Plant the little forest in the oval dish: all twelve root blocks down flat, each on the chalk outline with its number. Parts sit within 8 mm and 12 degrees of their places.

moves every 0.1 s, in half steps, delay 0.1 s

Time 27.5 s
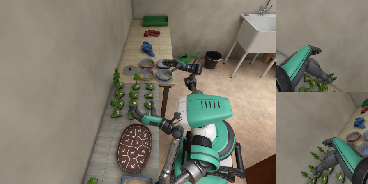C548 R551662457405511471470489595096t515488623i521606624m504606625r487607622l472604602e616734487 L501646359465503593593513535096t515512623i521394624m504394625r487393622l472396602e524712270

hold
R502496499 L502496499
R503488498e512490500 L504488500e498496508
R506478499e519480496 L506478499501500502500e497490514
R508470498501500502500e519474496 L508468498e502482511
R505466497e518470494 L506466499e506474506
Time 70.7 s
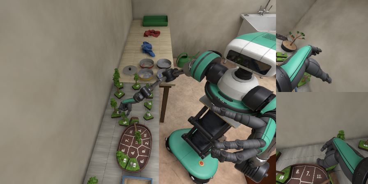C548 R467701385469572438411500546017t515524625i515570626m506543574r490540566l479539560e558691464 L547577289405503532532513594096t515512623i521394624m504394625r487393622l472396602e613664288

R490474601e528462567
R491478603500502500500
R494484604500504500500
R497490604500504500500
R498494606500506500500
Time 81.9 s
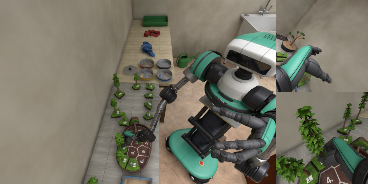C548 R465723338443573462445501584001t515534624i517556625m506545563r490542556l478541551e548688410 L547577289405503532532513594096t515512623i521394624m504394625r487393622l472396602e613664288

R499510498
R499510498
R499508498
R500510500
R500510500
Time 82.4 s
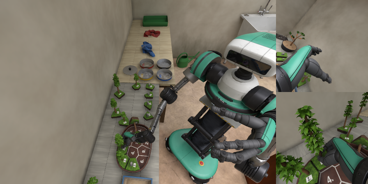C548 R465726338444573461445502584001t516534624i517557625m506545563r490543556l478541551e548688409 L547577289405503532532513594096t515512623i521394624m504394625r487393622l472396602e613664288

R500510500
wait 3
Rt502510497i501491497
Rt501504499i500496499
R500498500t500499500i500501500
R501496502t500499500i500501500
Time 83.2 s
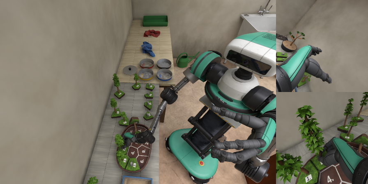C548 R465728338444573461445502584002t516534624i516557625m506545563r490543556l478541551e549688408 L547577289405503532532513594096t515512623i521394624m504394625r487393622l472396602e613664288

R510494506501500502500t500498500i500502500
R523492515502500503500t500498500i500502500
R535490523t500496500i500505500m500500501
R541488527t500493500i499509500m500500502r500498504l500499504e503518547
R532490523502498496500i499508500m500499507r500499503l500499503e498510536
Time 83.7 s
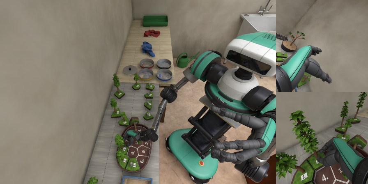C548 R471726341442572462445500584009t515530624i516562625m506545563r490543556l478541551e549691413 L547577289405503532532513594096t515512623i521394624m504394625r487393622l472396602e613664288

R521494516507496491500t500496500m500499505r500498507l501498506e498502520
R513494513511492484500m500499507l501499504e494494513
R511494514516486479500m500500505r500499505l501499504e489490516
R507492516517480478500i500501500m500500505r500500502
R504494519517478478500r500500502
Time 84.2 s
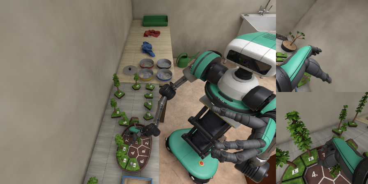C548 R476725346455582465438500579016t515525624i515569625m507543572r490540565l479539559e548691420 L547577289405503532532513594096t515512623i521394624m504394625r487393622l472396602e613663288

R503494517518476480500l500500501
R503494517519474482500
R503496517519474482500
R503496517520474483500
R502496515521474485500
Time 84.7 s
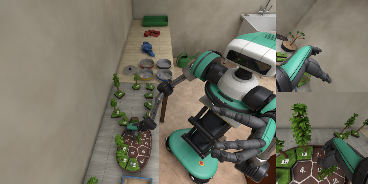C548 R478724351479594473422500562017t515525624i516570625m507543574r490540566l479539560e545688425 L547577289405503532532513594096t515512623i521394624m504394625r487393622l472396602e613664288

R504496514521474485500
R504496514522476487500
R505496516523476488500
R504496514523474488500
R504498514524474490500
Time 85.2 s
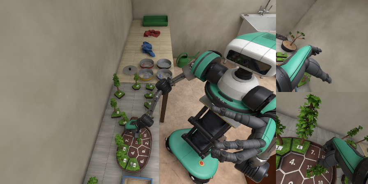C548 R480723356496599490409500542017t515525624i516570625m507543574r490540566l479539560e542685427 L547577289405503532532513594096t515512623i521394624m504394625r487393622l472396602e613664288

R504498514525474492500
R506498515525474492500
R506498515524474493500
R505498513525474495500
R505500513526474496500
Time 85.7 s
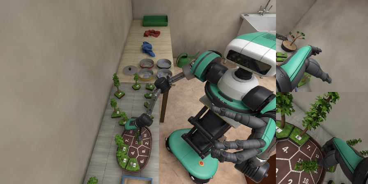C548 R481723360503599511402500521017t515525624i516570625m507543574r490540566l479539560e539681428 L547577289405503532532513594096t515512623i521394624m504394625r487393622l472396602e613664288

R504502514527474498500e491486505
R505502513525474499500e491486505
R508502514525476499500
R511500514526476501500
R514500515530478503500
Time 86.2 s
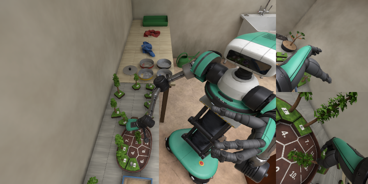C548 R483723365498593538400500494017t515525624i516570625m507543574r490540566l479539560e538678429 L547577289405503532532513594096t515512623i521394624m504394625r487393622l472396602e613663288

R516502516531480505500
R519504517531484505500
R518508515531488505500
R513512511528492504500
R507512508521496504500
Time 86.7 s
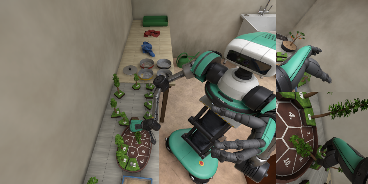C548 R486723370488580559402500480017t515525624i516570625m507543574r490540566l479539560e537678429 L547577289405503532532513594096t515512623i521394624m504394625r487393622l472396602e613664288

R503510505514498503500
hold
hold
hold
R500508504
R498516508t500503500i500497500
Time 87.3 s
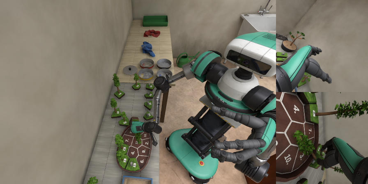C548 R487725371485572568403500477017t515525624i516570625m507543574r490540566l479539560e538678426 L547577289405503532532513594096t515512623i521394624m504394625r487393622l472396602e613664288

R498528515498502501500t500503499
R497536518497502499500t500508498i500493498m500500498r500500498l500500498
R498534515t500501500i500499500m499500500r500500499l501500500
R499522510t500503499i500496499m500500499l500500499
Rt501506499i501494499m500500497r500501498l500501498
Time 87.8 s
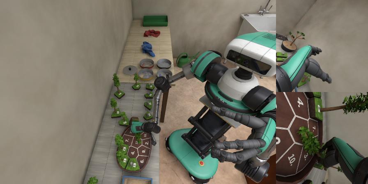C548 R487732374486573567402501478009t515530623i516565624m507543573r490540565l478539559e539681429 L547577289405503532532513594096t515512623i521394624m504394625r487393622l472396602e613664288

R501502502t500499500i499500500m500500501r500500501l500500501
Rt499496501i499504501
Rt499499501i499500501
Rt500502501
Ri500496500
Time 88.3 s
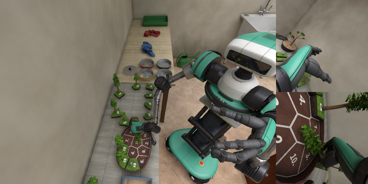C548 R487734375485573567402500478010t515529624i515565625m506543574r490540566l479539560e539681429 L547577289405503532532513594096t515512623i521394624m504394625r487393622l472396602e613664288

Rt500504500i501496500
Rt500504500i501496500
Rt500504500i501496500
Rt500504500i500496500
Rt500501500i500499500
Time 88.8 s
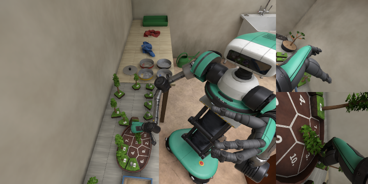C548 R487734375485573567402500478002t515535624i516559625m506543574r490540566l479539560e539681429 L547577289405503532532513594096t515512623i521394624m504394625r487393622l472396602e613664288

Rt500505498i500495498m500500499r500500499l500500499
Rt501509496i502490496m500500497r500500497l501500497
Rt501511496i502489496
Rm500500497r500500497l501501497
Rt501511497m500500497r500500497l501501497
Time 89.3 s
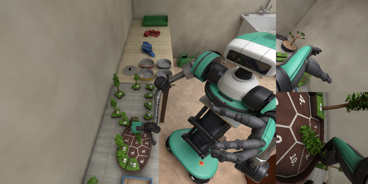C548 R487734375485573567402500478000t515536624i517557625m506543572r490540563l479539557e539681429 L547577289405503532532513594096t515512623i521394624m504394625r487393622l472396602e613664288

Rm500500497r500500497
Rm500500497r500500497l500500498
hold
Rm500500497r500501497l500500498
hold
R499500498m500500497l500501498e512518500
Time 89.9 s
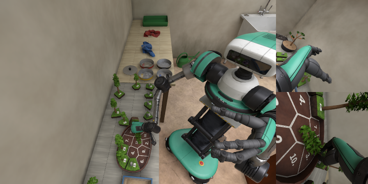C548 R487734375485573567402500478000t515537624i517557625m506544567r490540559l479540553e539681429 L547577289405503532532513594096t515512623i521394624m504394625r487393622l472396602e613664288

Re522534498
Rm500501498r499501499l500501499e527540498
Re528538497
R500498500e529534494
Rm500501499r500501499l500501499e521522497
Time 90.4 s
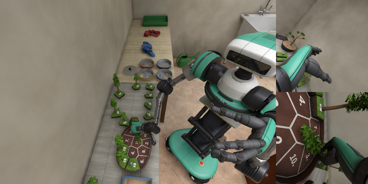C548 R486734375486573567402501478000t515537624i516557625m506545564r490542557l478541551e545689429 L547577289405503532532513594096t515512623i521394624m504394625r487393622l472396602e613664288

hold
hold
hold
R501498502497500499500
R501496502496500500500
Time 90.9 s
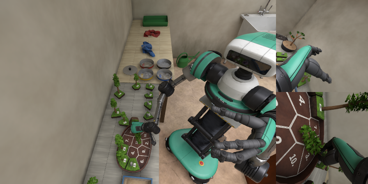C548 R486734375486573567402501478000t515537624i516557625m506546563r490542556l478542551e547692428 L547577289405503532532513594096t515512623i521394624m504394625r487393622l472396602e613664288

R500494504493500500500
R500492507489500497500
R501488509486500497500
R502486511481500495500
R500486516478500494500t501501500i500498500m500499501l501500501
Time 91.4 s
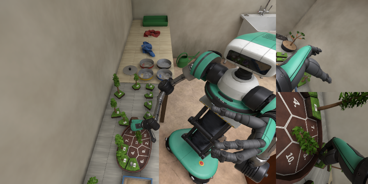C548 R486732376486578561402500478000t515542623i517553624m506546563r490542556l478542551e547692432 L547577289405503532532513594096t515512623i521394624m504394625r487393622l472396602e613664288

R500484519474500495500t501502499i500497499m500499502r500500501l501499502
R501484521473500493500t500496502i499503502m500498511r500498510l501497509
R501488513481500495500t500500502i500500502
Ri500499501
Rt500504500i500495499
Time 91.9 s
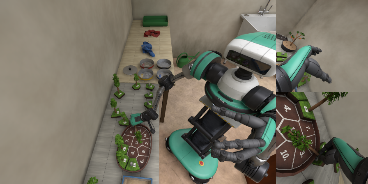C548 R487729380491590542402500478000t515539625i516555626m506543573r490540565l479539559e549692444 L547577289405503532532513594096t515512623i521394624m504394625r487393622l472396602e613664288

R500500500500500500500t500504498i500494498
Rt500501499i500498499
Rt500493500i499506500
Rt500487500i499514500
Rt500486500i498515500
